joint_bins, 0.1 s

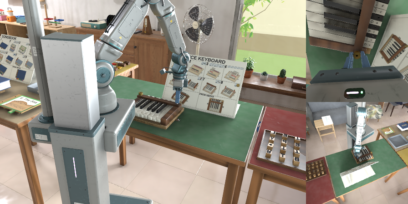R joints 47 33 0 121 0 26 -137, 346 -311 866, -1 0 -100, 100 0 -1, 23. Torso joints 540. Base. Camera -880 -396 1431, 89 16 -43, 18 -98 2

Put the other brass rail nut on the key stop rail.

128 129 128 128 128 127 128 0 128 128 128 128
